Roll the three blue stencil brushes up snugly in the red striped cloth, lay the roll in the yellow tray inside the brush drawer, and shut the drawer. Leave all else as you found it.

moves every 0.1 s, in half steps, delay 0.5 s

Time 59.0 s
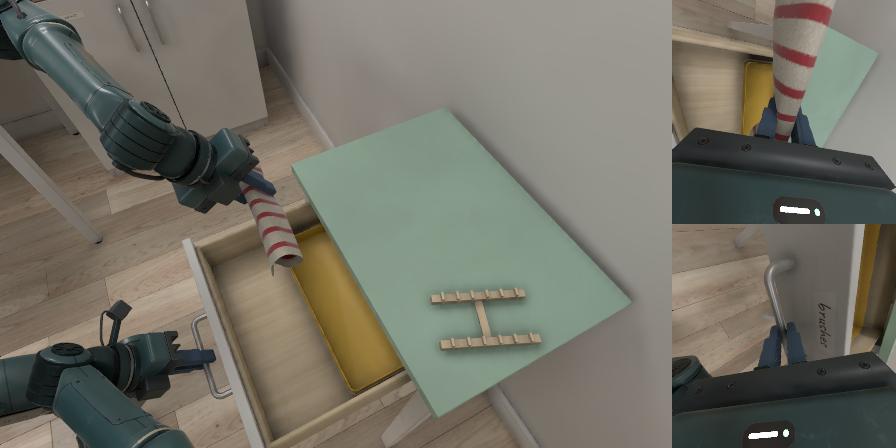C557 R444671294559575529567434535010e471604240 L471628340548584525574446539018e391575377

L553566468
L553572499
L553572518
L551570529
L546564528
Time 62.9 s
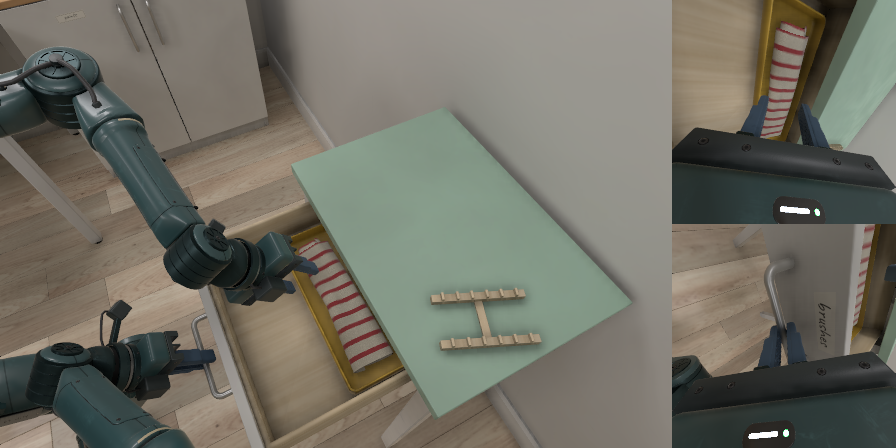C557 R444671294559575529567434535010e471604240 L479649325548583526574445538042e404585366

L420460567
L432466556
L448474542
L473486523
L492494509
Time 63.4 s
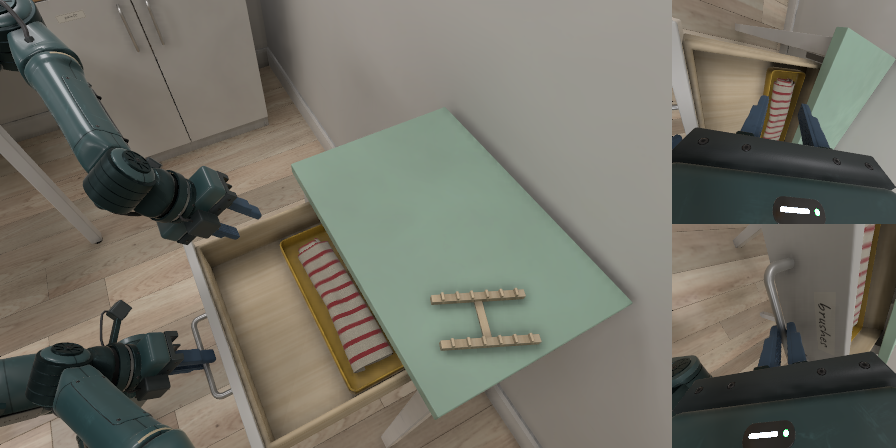C557 R444671294559575529567434535010e471604240 L456636343548584526574445539042e379578384

hold
L499500502
R487506501
R511506512
R541506529
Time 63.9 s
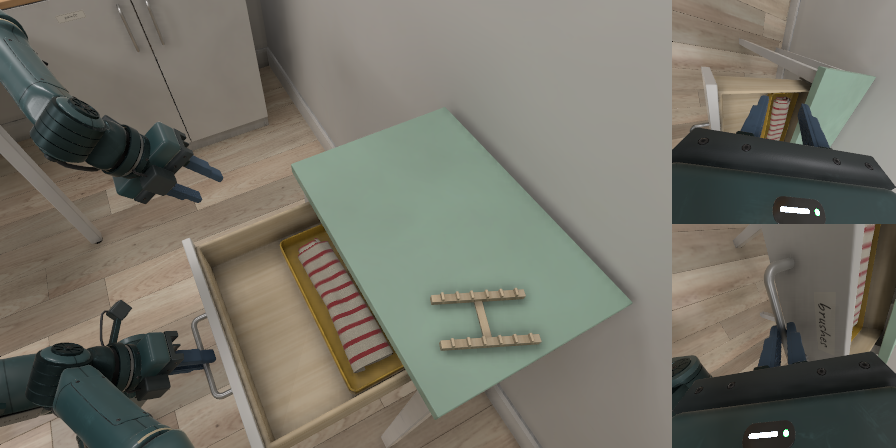C557 R444671294559575529567434535010e471604240 L445631352548584526574445539042e363575388

R572504543
R582504550
R585504549
R585504549
R585504549
R583504548
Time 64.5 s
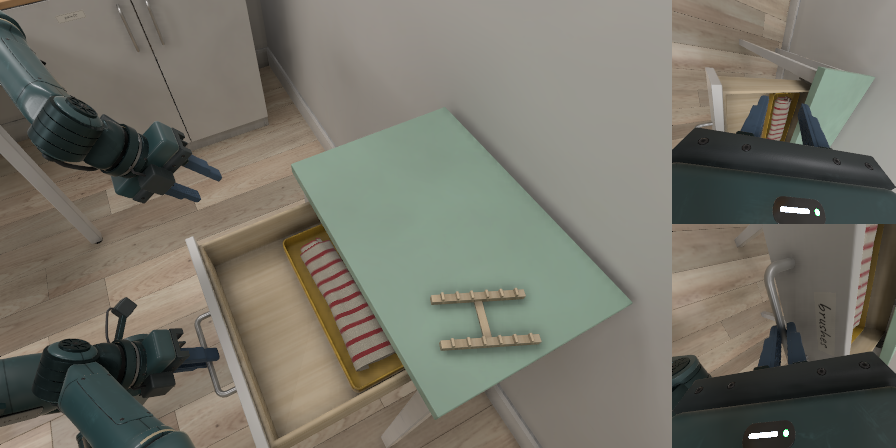C557 R449672297558577528568436536010e473601238 L444630352548584526574445539042e363575388

R583502548e500486507
R583502548e499488509
R580502546e497494512
R575502543e496498514
R559502534
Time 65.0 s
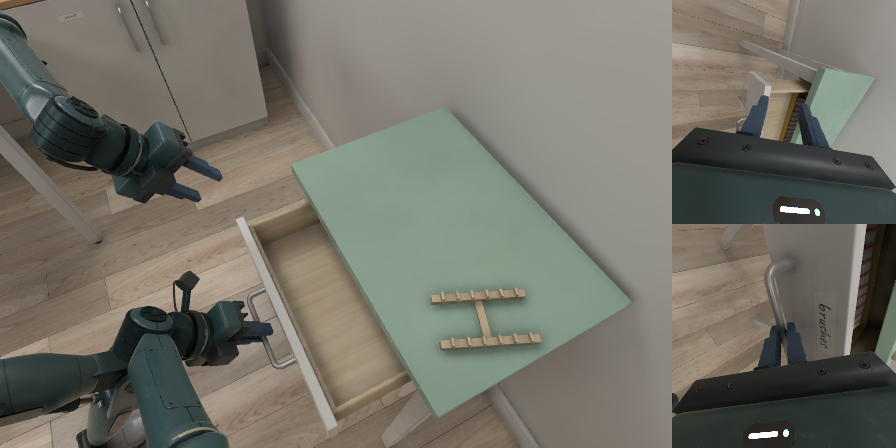C557 R471672308557577528568436536010e475596236 L444630352548584526574445539042e363575388

R547502527
R539502524
R534502520
R522502514
hold
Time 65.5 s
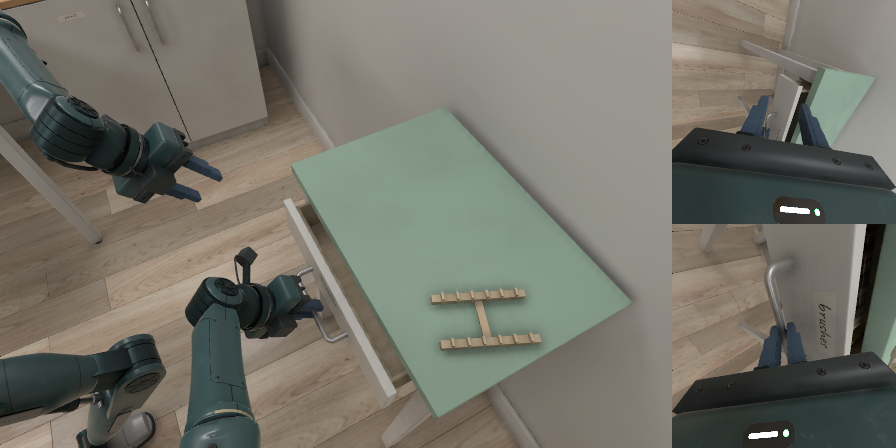C557 R489672318557577528568436536010e475594238 L444630352548584526574445539042e363575388

hold
hold
R505500503503500499526
R498496499
R484482492
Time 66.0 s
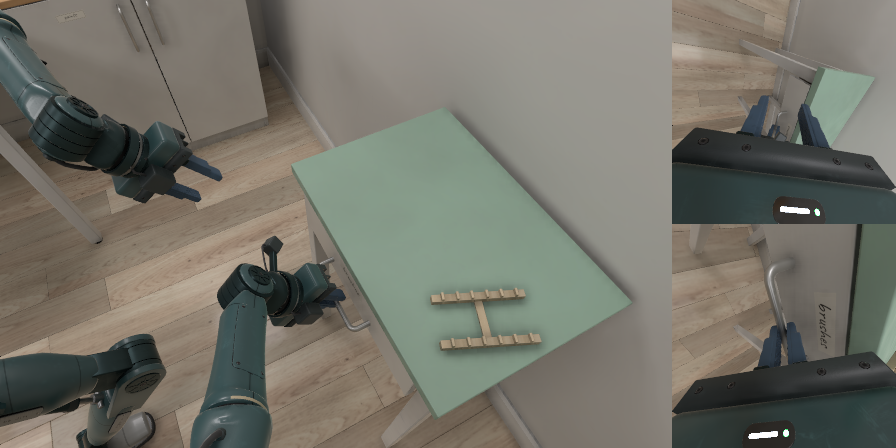C557 R497672322557577528569437536010e474594241 L444630352548584526574445539042e363575388

R469462485
R458448480
R452440478
R451438477
R455440477500500500500e509458487
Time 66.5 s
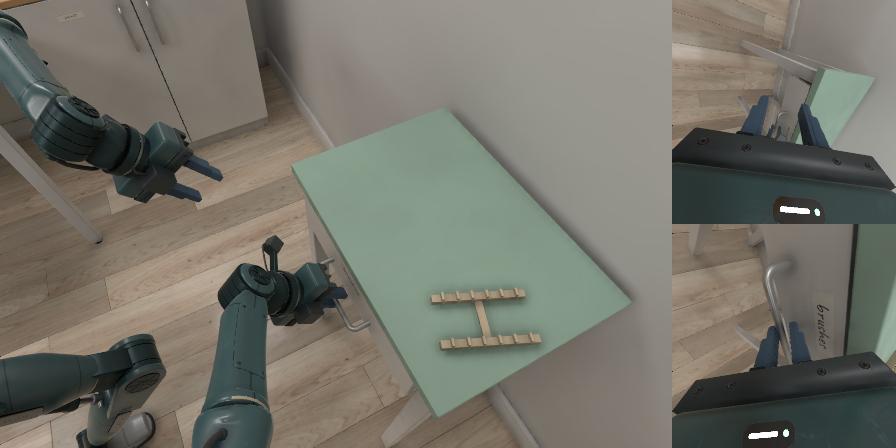C557 R497672323557577529568436535021e474594240 L445631352548584526574445539042e363575388

R460450481
R469460485
R484478492
hold
hold
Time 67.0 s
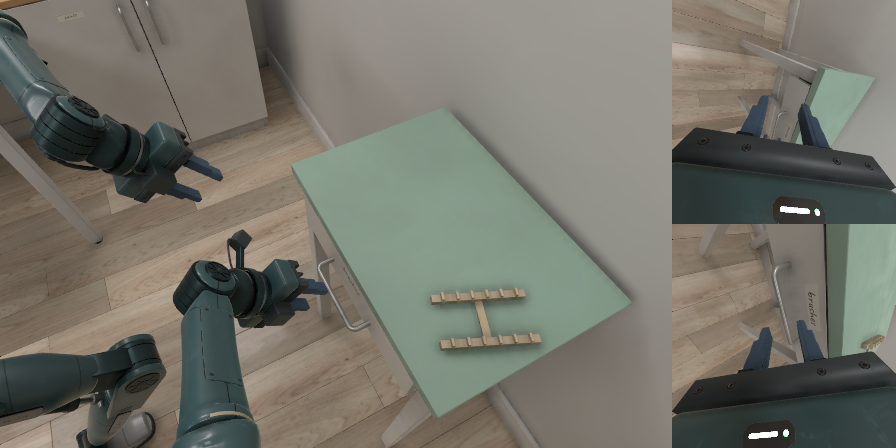C557 R485656316557577530568436535036e478584234 L445630352548584526574445539042e363575388

R500500500
hold
hold
hold
hold
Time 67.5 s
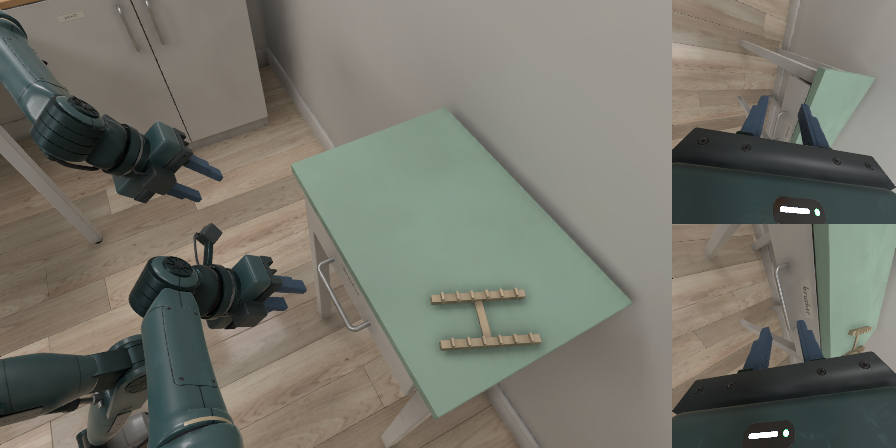C557 R480649314557577530568436535036e478580233 L445631352548584526574445539042e363575388

hold
hold
hold
hold
hold
